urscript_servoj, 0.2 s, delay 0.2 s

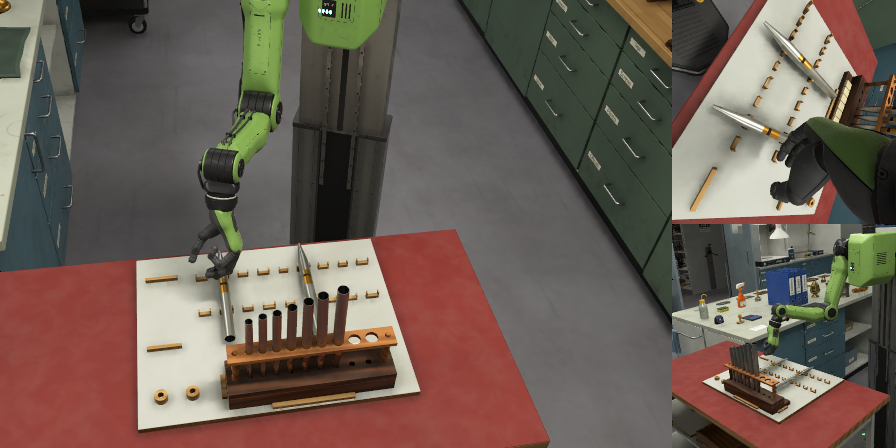R joints 17 -3 90 -82 -101, 563 -174 1018, 46 -55 -70, 10 82 -57, 30, tips 15 24 124, 24 69 125, 6 69 125, -10 40 66. Torso joints 939. Base. Camera 1584 239 2167, -72 -10 -68, -19 98 6
servoj([0.2948, -0.0539, 1.5727, -1.4259, -1.7695])
rq_move(176)
set_thumb([0.015, 0.024, 0.124])
set_index([0.024, 0.069, 0.125])
set_middle([0.006, 0.069, 0.125])
set_ring([-0.010, 0.040, 0.066])
set_torso([0.939])
set_base([0.000, 0.000, 0.0000])

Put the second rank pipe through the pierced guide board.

servoj([0.4483, -0.0920, 1.2747, -1.5366, -1.8408])
rq_move(175)
set_base([0.000, 0.000, -0.0001])
